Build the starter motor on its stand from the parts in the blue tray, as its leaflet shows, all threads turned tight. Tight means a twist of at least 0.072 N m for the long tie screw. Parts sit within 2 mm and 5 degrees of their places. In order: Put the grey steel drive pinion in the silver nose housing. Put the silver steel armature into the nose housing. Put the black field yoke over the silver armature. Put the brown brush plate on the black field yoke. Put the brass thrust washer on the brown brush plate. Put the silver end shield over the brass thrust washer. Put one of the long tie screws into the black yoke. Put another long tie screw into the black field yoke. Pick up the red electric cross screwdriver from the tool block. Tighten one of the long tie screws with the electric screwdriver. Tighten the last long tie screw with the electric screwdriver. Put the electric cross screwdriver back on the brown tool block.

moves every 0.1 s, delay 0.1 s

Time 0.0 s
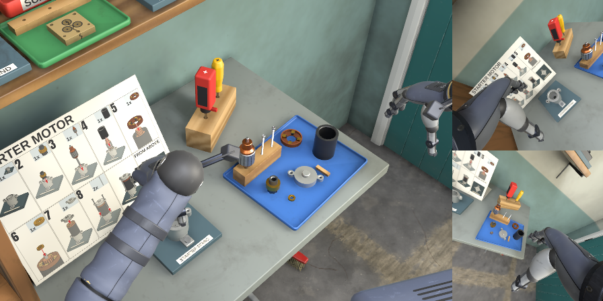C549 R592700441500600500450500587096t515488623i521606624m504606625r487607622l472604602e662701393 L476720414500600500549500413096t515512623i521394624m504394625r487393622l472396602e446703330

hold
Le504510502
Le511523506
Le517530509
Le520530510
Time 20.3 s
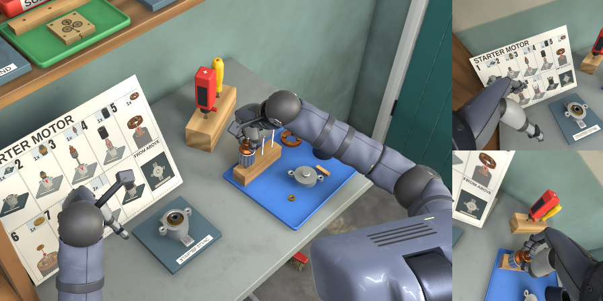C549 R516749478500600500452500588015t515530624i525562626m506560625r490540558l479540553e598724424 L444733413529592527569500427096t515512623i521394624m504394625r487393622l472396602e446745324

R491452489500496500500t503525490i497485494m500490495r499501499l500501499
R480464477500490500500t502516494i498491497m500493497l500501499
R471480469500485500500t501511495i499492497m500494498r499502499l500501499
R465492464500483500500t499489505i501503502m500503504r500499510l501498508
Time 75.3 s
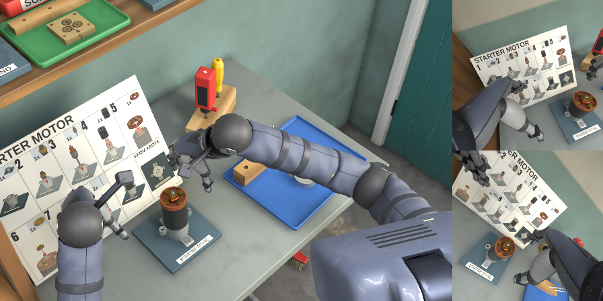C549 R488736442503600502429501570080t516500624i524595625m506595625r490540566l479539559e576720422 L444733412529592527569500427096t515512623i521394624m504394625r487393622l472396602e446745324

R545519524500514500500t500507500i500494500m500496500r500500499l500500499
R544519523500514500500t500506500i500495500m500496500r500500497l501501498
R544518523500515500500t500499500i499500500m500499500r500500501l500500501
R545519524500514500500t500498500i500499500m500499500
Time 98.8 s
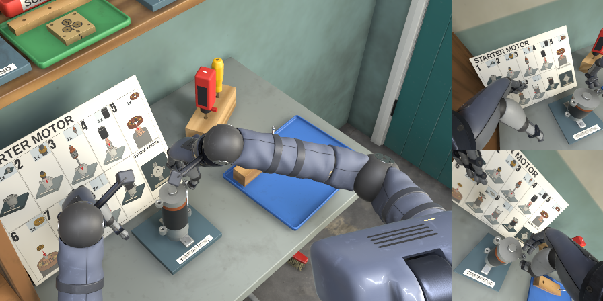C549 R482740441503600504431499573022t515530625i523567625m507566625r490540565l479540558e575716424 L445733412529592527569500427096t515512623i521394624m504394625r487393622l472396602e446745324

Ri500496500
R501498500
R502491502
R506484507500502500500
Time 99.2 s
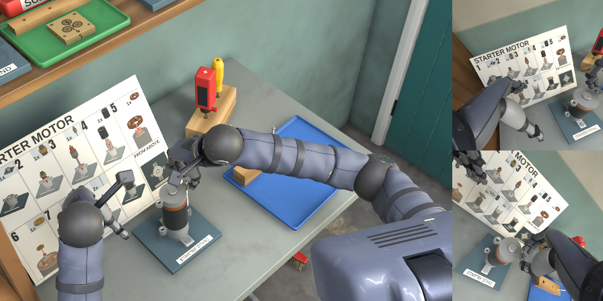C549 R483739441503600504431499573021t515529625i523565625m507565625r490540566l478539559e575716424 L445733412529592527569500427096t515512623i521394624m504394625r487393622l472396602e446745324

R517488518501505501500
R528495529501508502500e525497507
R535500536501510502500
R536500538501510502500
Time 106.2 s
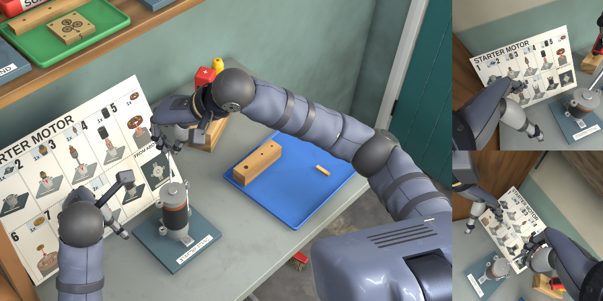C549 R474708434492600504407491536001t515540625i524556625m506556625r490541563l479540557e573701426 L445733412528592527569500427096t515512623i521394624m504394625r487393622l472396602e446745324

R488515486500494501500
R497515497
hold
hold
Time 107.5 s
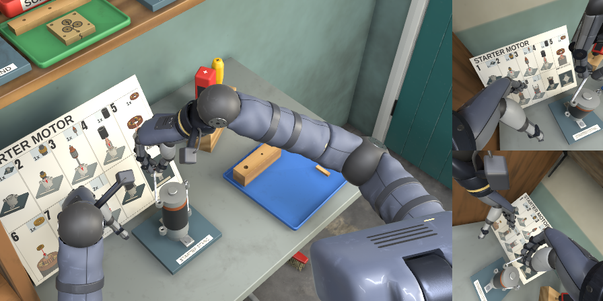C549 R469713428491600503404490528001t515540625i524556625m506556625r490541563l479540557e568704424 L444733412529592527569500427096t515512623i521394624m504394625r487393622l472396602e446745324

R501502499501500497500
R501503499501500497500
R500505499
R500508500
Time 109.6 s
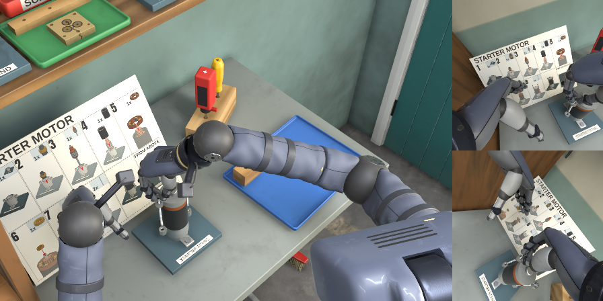C549 R469737428496600504404495528001t515540625i524556625m506556625r490541563l479540557e570716422 L445733412529592527569500427096t515512623i521394624m504394625r487393622l472396602e446745324

R500505500
hold
hold
R500501500
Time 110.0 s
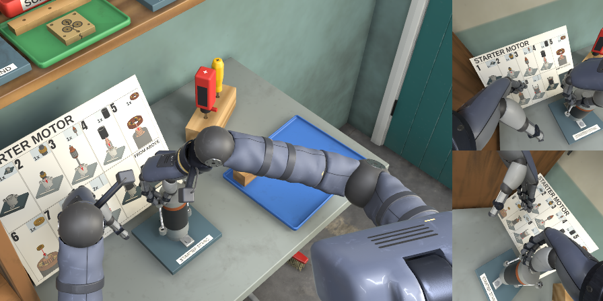C549 R469739428495600504404494528001t515540625i524556625m506556625r490541563l479540557e571718422 L445733412528592527569500427096t515512623i521394624m504394625r487393622l472396602e446745324

hold
hold
Rt501502499i500499500m500499500
Rt500499500i500499500m500499500
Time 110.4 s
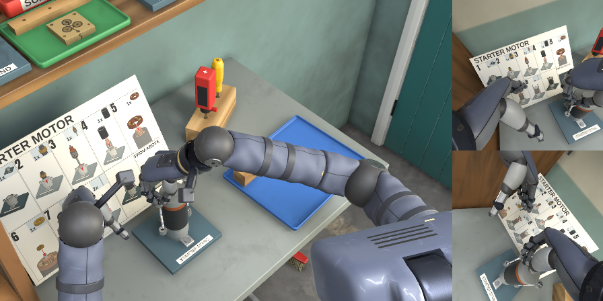C549 R469739428495600504404494528001t515540625i524556625m506556625r490541563l479540557e571718422 L445733412528592527569500427096t515512623i521394624m504394625r487393622l472396602e446745324

Rt500498500i500501500m500502500
R500501500t500497501i500503500m500503500
Rt500495500i500504499m500505499
Rt500489500i500508500m500508500r500500501l500500501
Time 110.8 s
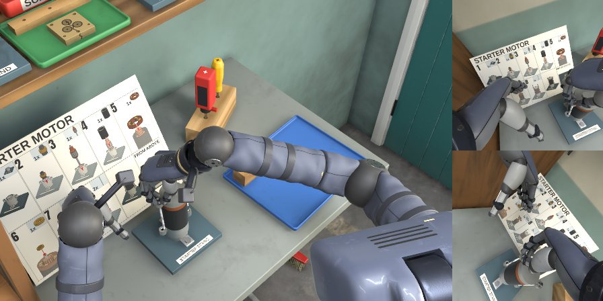C549 R469739428495600504404494528003t515539624i524557626m506557625r490541563l479540557e571718422 L444733412529592527569500427096t515512623i521394624m504394625r487393622l472396602e446745324

Rt500487500i500508500m500508500r500500502l500500502
Rt500487500i500504501m500504501
Rt500489500r500500502
Ri500499500m500499500l500500501
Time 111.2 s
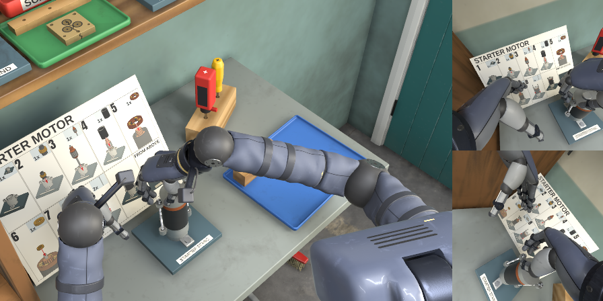C549 R469739428495600504404494528020t515530624i524565626m506565625r490541564l479540558e571718422 L444733412529592527569500427096t515512623i521394624m504394625r487393622l472396602e446745324

Rr500499501
hold
R500498500t501498501
R500493500t501499501
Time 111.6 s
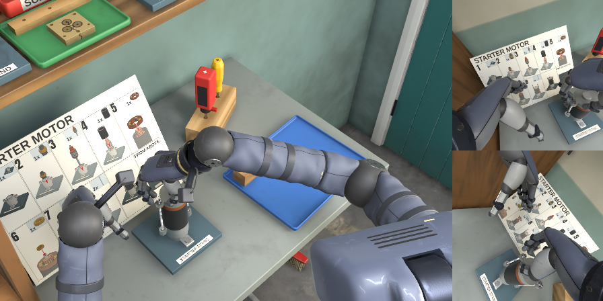C549 R469739428496600504404495528024t515525623i524564626m506565625r490540566l478539559e571718422 L444733412529592527569500427096t515512623i521394624m504394625r487393622l472396602e446745324

R500489500t500502501
R500489500t500505500
R500492500
R500496500t500503500
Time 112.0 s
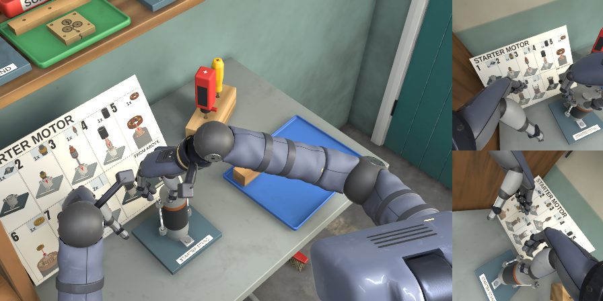C549 R469736428495600504404495528023t515527624i524564626m506565625r490540566l478539559e570716422 L445733412529592527569500427096t515512623i521394624m504394625r487393622l472396602e446745324

hold
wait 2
Rt499499500i500502500
Rt499491502i500512503m500507502r500499505l501499501
Rt499476502i499526502m500520503r499502527l502496513
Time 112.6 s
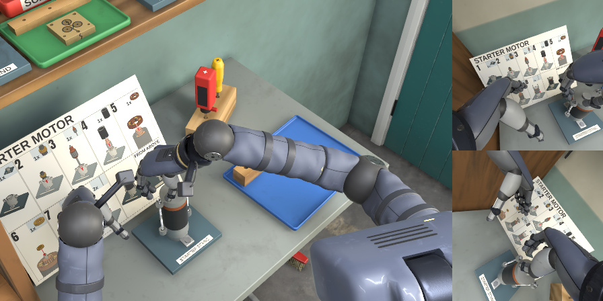C549 R469735428495600504404495528022t515528625i524565626m506565625r490540566l478539559e570716422 L445733412529592527569500427096t515512623i521394624m504394625r487393622l472396602e446745324

Rt500465499i498535499m499529502r497527550l499509538
Rt501468497i497527497m498530500r497554551l493541548
Ri498517496m498522498r497564529l491565530
Rm499514497r500538508l492555507
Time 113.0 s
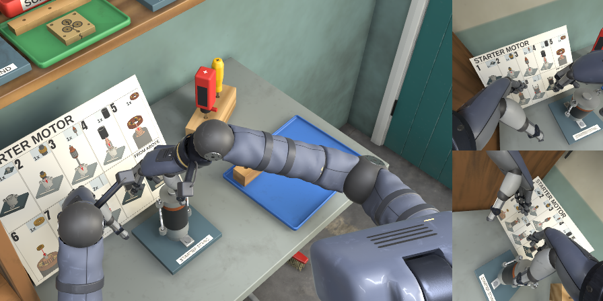C549 R469735428495600504404495528091t515493624i522602626m505596628r487574622l476559606e570716422 L445733412529592527569500427096t515512623i521394624m504394625r487393622l472396602e446745324

Rr500519498l498527494
Rr501508498l501510495
R501493501t500512501i500493500m500493500r500496498l502493503e502494502
R501482502500501501500t500516501i500489500m500488500r500490499l501495503e501488504
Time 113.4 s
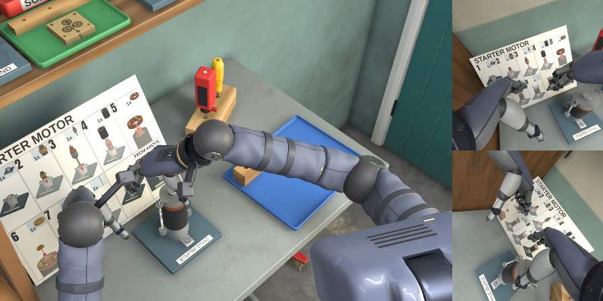C549 R469735428495600504404495528096t515489623i521603625m504606625r487605622l472602603e570716422 L445733412529592527569500427096t515512623i521394624m504394625r487393622l472396602e446745324

R504475507498504504500i500489500m500488500r500489500
R510476515496508507500t499510500i500490500m500488500r500488500l500492503
R514483524495511509500i500495500m500494500r500495500l500495502
R516493528494513511500i500495500m500495500r500495500l500495502
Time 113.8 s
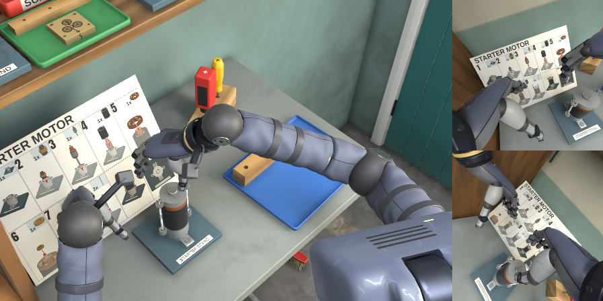C549 R472725432488599501407489536069t515506624i521589626m504591625r488590622l472591609e573712424 L444733412529592527569500427096t515512623i521394624m504394625r487393622l472396602e446745324

R516500528493513512500i500501500m499500500r500497500
R516503527493513512500t501503500i501500500m500499500
R516502527494514512500t501500500i500498500m500497500l500499500
R516502527494514512500t500501500i500498500m500499500
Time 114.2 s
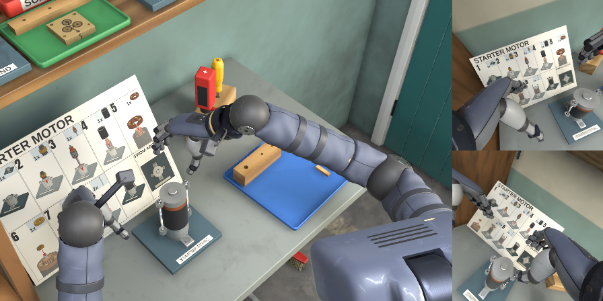C549 R478725444471596495419478555064t515509625i521588626m504589625r488586622l472588610e583718425 L445733412529592527569500427096t515512623i521394624m504394625r487393622l472396602e446745324

R515502527493514512500t500499500i500498500m500497500
R515503527493514511500
R516503527493514511500
R516502527494514512500
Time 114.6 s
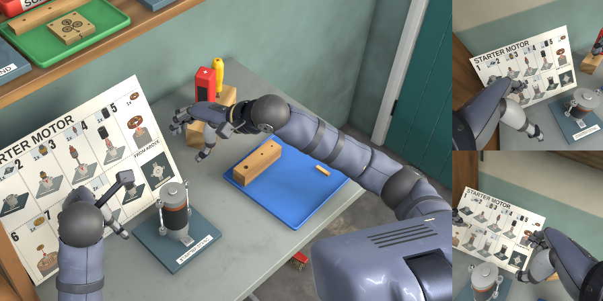C549 R484726456454589494437472572062t515509625i521585625m504585625r488586622l472588609e591724424 L445733412529592527569500427096t515512623i521394624m504394625r487393622l472396602e446745324

R515502527494513512500
R515502526494513512500
R515503526494514511500
R516503526494514511500
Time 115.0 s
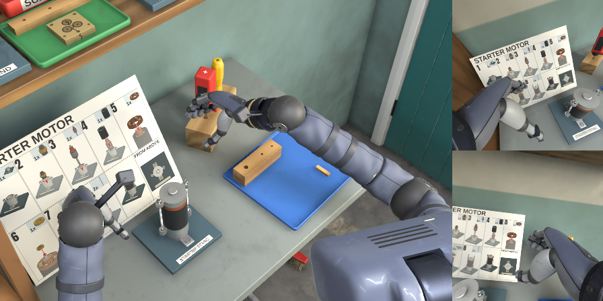C549 R490726467438579497457470585062t515508625i521585625m504585625r488586622l472588609e597730421 L445733412529592527569500427096t515512623i521394624m504394625r487393622l472396602e446745324

R516503527493514512500
R515503527493514512500e505510493
R514503526494514512500
R515503526494514511500
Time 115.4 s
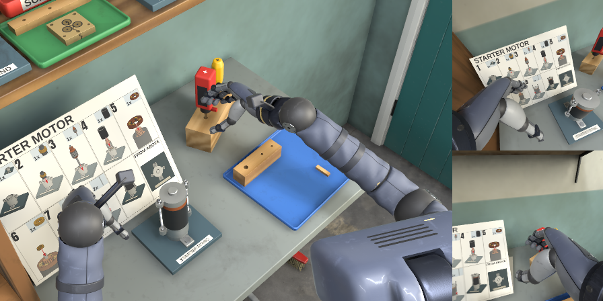C549 R496727479426567503481474595062t515508625i521585625m504585625r488586622l472588609e600735418 L445733412529592527569500427096t515512623i521394624m504394625r487393622l472396602e446745324

R515503525494514511500
R514502525494514512500
R514503525493514512500
R514502526494514512500
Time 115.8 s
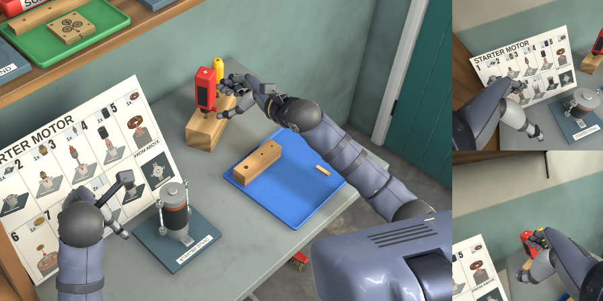C549 R502727490417554514504482598062t515508625i521585625m504585625r488586622l472588609e599740414 L445733412528592527569500427096t515512623i521394624m504394625r487393622l472396602e446745324

R514503526494514511500
R514503525494514511500
R508507525494513511500
R498514524495511509500
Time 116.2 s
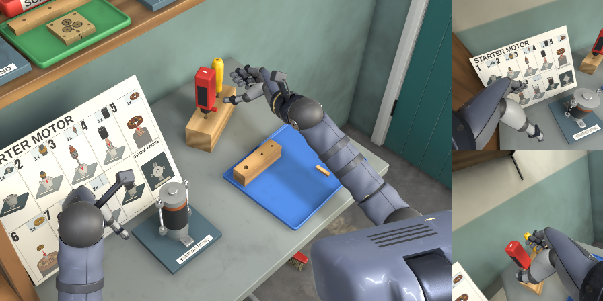C549 R508728502413541526526494596062t515508625i521585625m504585625r488586622l472588609e594744412 L445733412528592527569500427096t515512623i521394624m504394625r487393622l472396602e446745324

R489518520496508506500
R485518513498504503500
R488512506
R495505502
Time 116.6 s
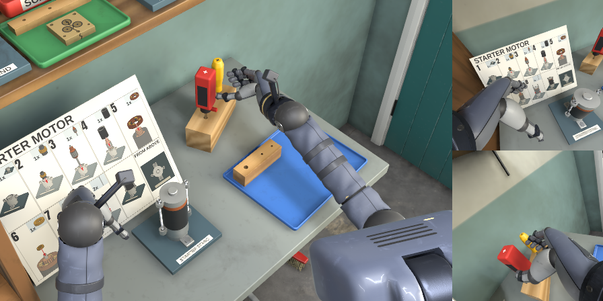C549 R503735510412536532535501594062t515508625i521585625m504585625r488586622l472588609e585744410 L444733412528592527569500427096t515512623i521394624m504394625r487393622l472396602e446745324

R499501500e501499501
hold
hold
hold
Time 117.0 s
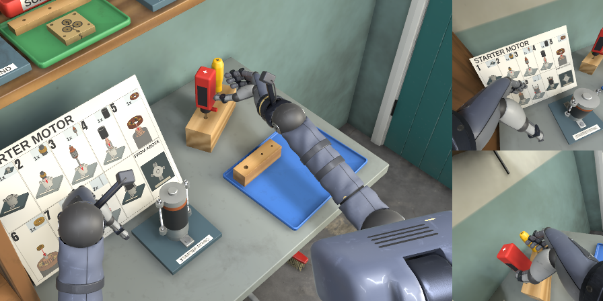C549 R503736510413536533535501594062t515508625i521585625m504585625r488586622l472588609e584743410 L445733412528592527569500427096t515512623i521394624m504394625r487393622l472396602e446745324

R492504503
R485509506
R480511507
R480512507
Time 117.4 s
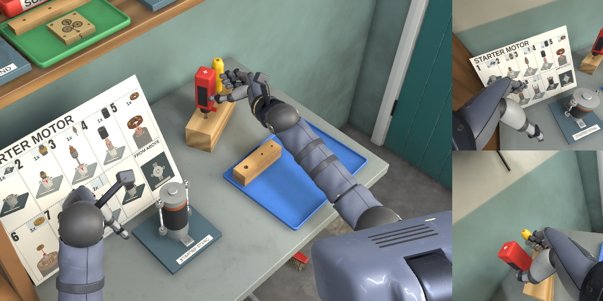C549 R498739511412536533535501594062t515508625i521585625m504585625r488586622l472588609e581742411 L445733412528592527569500427096t515512623i521394624m504394625r487393622l472396602e446745324

R481510507
R484509506
R491505503
hold
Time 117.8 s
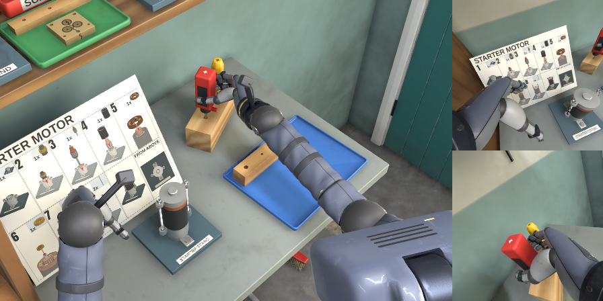C549 R491743514412536532535501594062t515508625i521585625m504585625r488586622l472588609e573737412 L444733412528592527569500427096t515512623i521394624m504394625r487393622l472396602e446745324

hold
R500500500
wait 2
Rt500503500i500496500m500496500r500496500l500496500
Rt500504500i500495500m500495500r500495500
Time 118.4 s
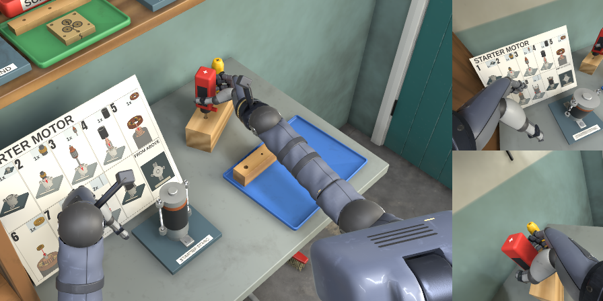C549 R491743514413536533535501594062t515508625i521585625m504585625r488586622l472588609e572737412 L444733412529592527569500427096t515512623i521394624m504394625r487393622l472396602e446745324

Rt500504500m500495500r500495500l500496500
Rt500504500i500495500m500495500r500495500l500496500
Rt500504500i500495500m500495500r500495500l500496500
Rt500504500i500495500m500495500r500495500l500496500
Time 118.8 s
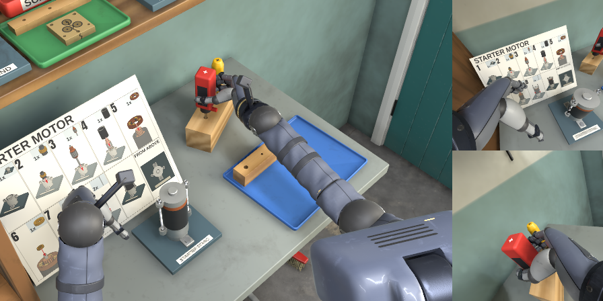C549 R491743514413536533535501594053t515512625i521580625m504580625r488580622l472582610e572737412 L445733412528592527569500427096t515512623i521394624m504394625r487393622l472396602e446745324

Rt500504500i500495500m500495500r500495500l500496500
Rt500504500i500495500m500495500r500495500l500496500
Rt500504500i500495500m500495500r500495500l500496500
Rt500501500i500495500m500495500r500495500l500496500
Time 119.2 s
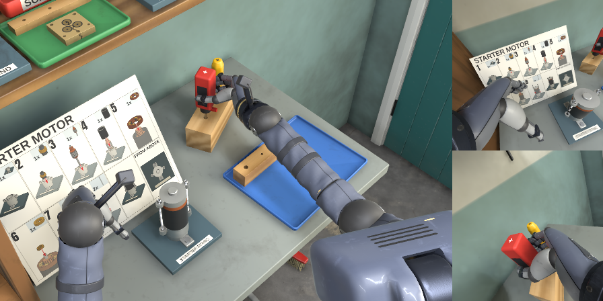C549 R491743514413536533535501594042t515517625i521574626m504573625r488574622l472577610e572737412 L445733412529592527569500427096t515512623i521394624m504394625r487393622l472396602e446745324

Rt500499500i500494500m500500499r500495500l500496500
Rt500508499i500497499m500498499r500499500l500493500
R500500499t501522496i499493498m500496499r500498499
Rt503534491i499488496m500492498r500497499
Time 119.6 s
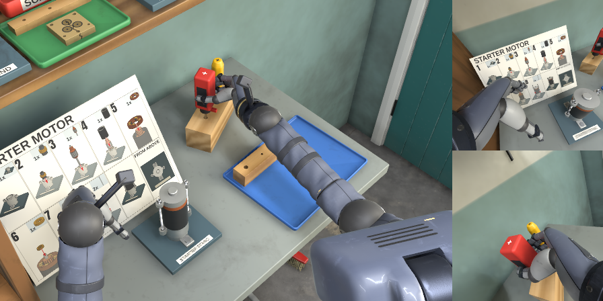C549 R491743514413536533535501594040t515515625i521569626m504571625r488570622l472572610e572737412 L445733412528592527569500427096t515512623i521394624m504394625r487393622l472396602e446745324

Rt503533490i499485496m500491497
Rt503533490i499482495m500489497l500498500
Rt503532490l501497499
R500500500500500501500r501495499
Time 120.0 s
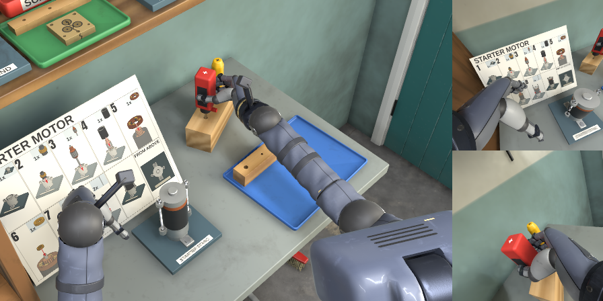C549 R491743514413536533535500594036t515520624i521571625m504571625r487572622l472568610e572737411 L445733412528592527569500427096t515512623i521394624m504394625r487393622l472396602e446745324

Ri500482495
hold
R500498499
R500488499
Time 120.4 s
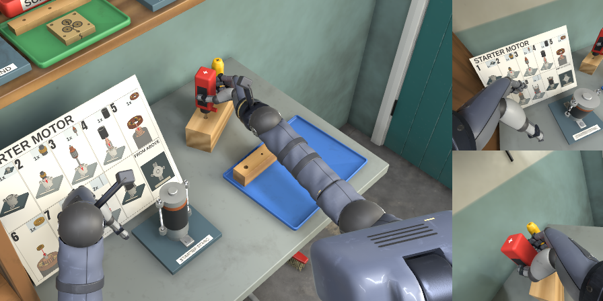C549 R491743514412535533535500594036t516520625i521571625m504571625r488571622l472567609e572737411 L445733412528592527569500427096t515512623i521394624m504394625r487393622l472396602e446745324

R500474500t502532490r500495499l500499500
R500458500
R500450498e502486511
R500447496500499500500
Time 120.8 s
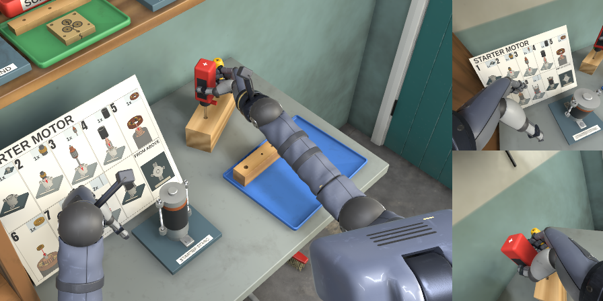C549 R491734515412535533535501594036t515520625i521571625m504571625r487571622l472567609e572735413 L444733413529592527569500427096t515512623i521394624m504394625r487393622l472396602e446745324

R500449493500498500500
R499453484500495500500e509488510
R497457474500492500500e517490511
R497466463500489500500e518498507
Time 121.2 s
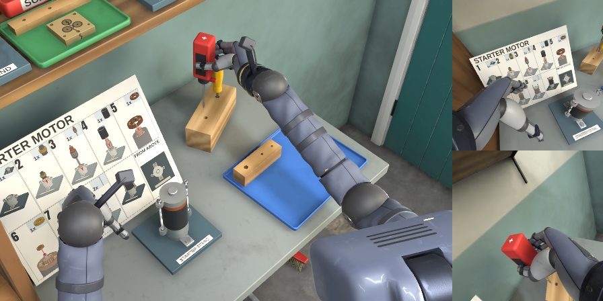C549 R490713511411535530532501595036t515520625i521571625m503571625r487571622l472567609e574729417 L444733412529592527569500427096t515512623i521394624m504394625r487393622l472396602e446745324

R496475456500487500500e516505502
R494483451500486500500e515509499
R494487450500485500500
R494490449500484500500m501489496l500499500
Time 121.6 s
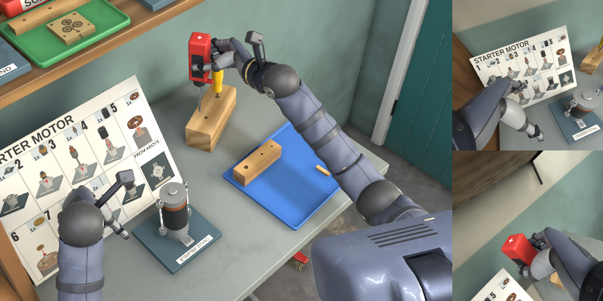C549 R488702493408536515516501599036t515520625i521571625m503571625r487571622l472567609e580731419 L445733412529592527569500427096t515512623i521394624m504394625r487393622l472396602e446745324

R495490448500484500500
R494490448500484500500
R494490449500485499500
R494490449500485499500
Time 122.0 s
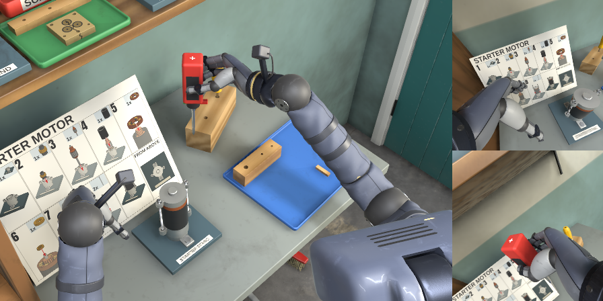C549 R486698470407536494494500600036t516520625i521570625m504571625r487571622l472566609e585734417 L445733412529592527569500427096t515512623i521394624m504394625r487393622l472396602e446745324

R494490449500485500500
R494495453500485500500
R495501460500487500500e503504498
R497509475500492500500t501532490e505507496
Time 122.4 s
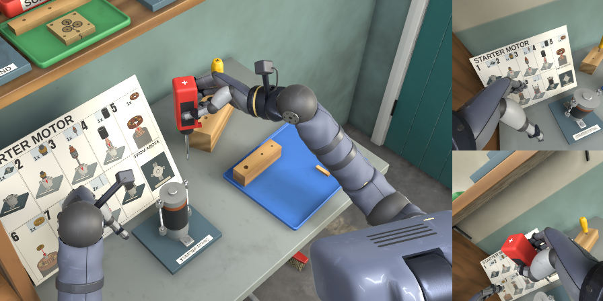C549 R483694449411537475473500596036t516520625i521570625m504571625r487571622l472566609e585736417 L444733412529592527569500427096t515512623i521394624m504394625r487393622l472396602e446745324

R499514489e506509495
R500510497
R500503500
hold
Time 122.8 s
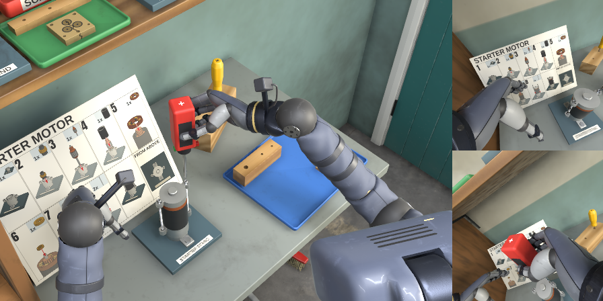C549 R482699442413537468466500594036t516519625i521570625m504571625r487571622l472566609e587739415 L444733412529592527569500427096t515512623i521394624m504394625r487393622l472396602e446745324

hold
hold
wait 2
R500502499
R499504499501500499500
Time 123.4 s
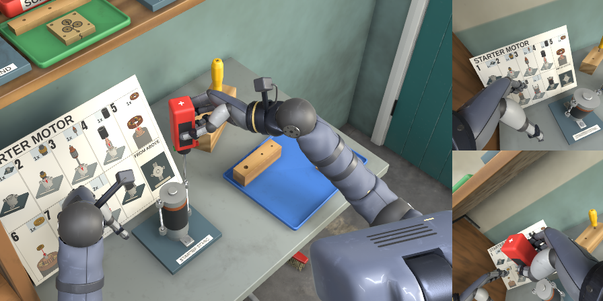C549 R482699442413537468466500594036t516519625i521570625m504571625r487571622l472566609e587739415 L444733412529592527569500427096t515512623i521394624m504394625r487393622l472396602e446745324

Rt500532490m501488496
hold
R501499500
hold
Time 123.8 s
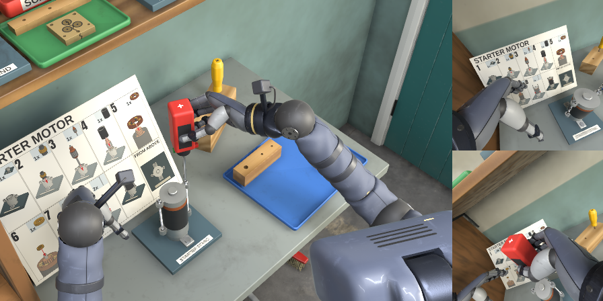C549 R482700442413538469466500594036t515519625i521570625m504571625r487571622l472566609e587739415 L444733412529592527569500427096t515512623i521394624m504394625r487393622l472396602e446745324

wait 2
R500500500
R500502500500500499500
R500503500
R501503500
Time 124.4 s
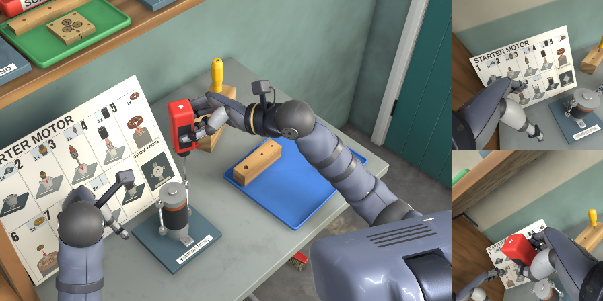C549 R482701442413538469466500594036t515519625i521570625m505571625r487571622l472566609e587739415 L444733412529592527569500427096t515512623i521394624m504394625r487393622l472396602e446745324

hold
R500502500
hold
hold
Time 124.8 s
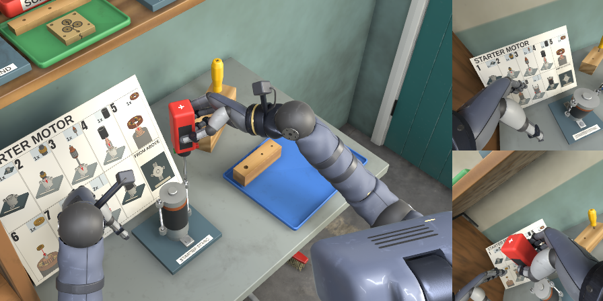C549 R482701442413538469466500594036t515519625i521570625m505571625r488571622l472566609e588739414 L445733412528592527569500427096t515512623i521394624m504394625r487393622l472396602e446745324

hold
hold
hold
hold
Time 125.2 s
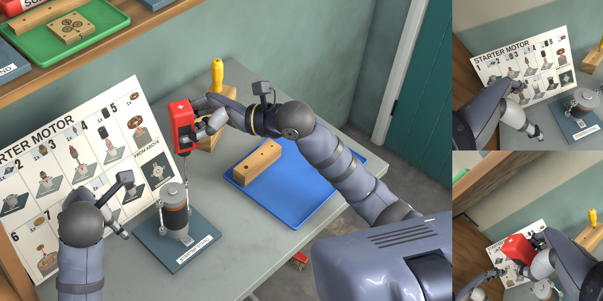C549 R482701442413538469466500594036t516519625i521570625m505570625r488571622l472566609e588739414 L445733412528592527569500427096t515512623i521394624m504394625r487393622l472396602e446745324

hold
hold
hold
hold
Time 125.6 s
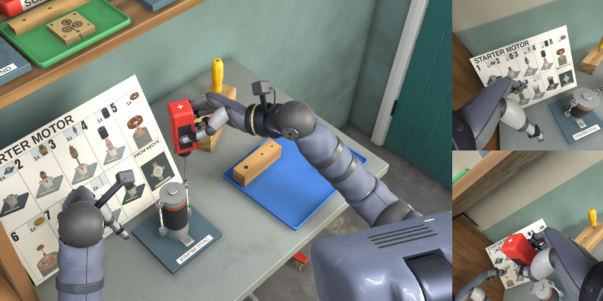C549 R482701442413538469466500594036t516519625i521570625m505570625r488571622l472566609e588739414 L445733412528592527569500427096t515512623i521394624m504394625r487393622l472396602e446745324

hold
hold
hold
hold
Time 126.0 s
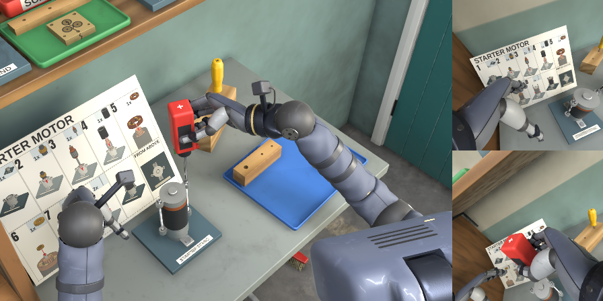C549 R482701442413538469466500594036t516519625i521570625m505570625r488570622l472566609e588739415 L445733412528592527569500427096t515512623i521394624m504394625r487393622l472396602e446745324

hold
Rt498532490i499483496r500495499l501500500
Rl500499500
hold
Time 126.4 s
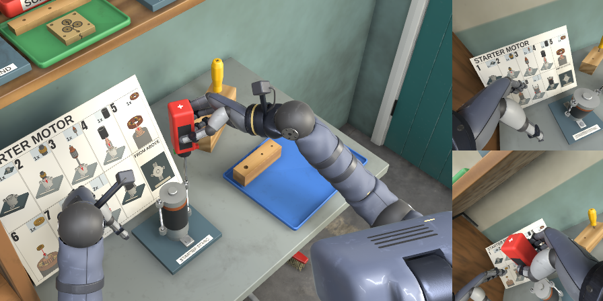C549 R482701442413538469466500594036t516519625i521570625m505570625r487570622l473566609e588739414 L445733412528592527569500427096t515512623i521394624m504394625r487393622l472396602e446745324

hold
hold
hold
hold
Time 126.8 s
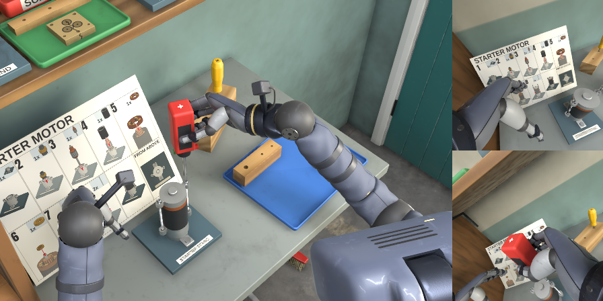C549 R482701442413538469466500594036t516519625i521570626m505570625r487570622l472566609e588739414 L445733412528592527569500427096t515512623i521394624m504394625r487393622l472396602e446745324

hold
hold
hold
hold
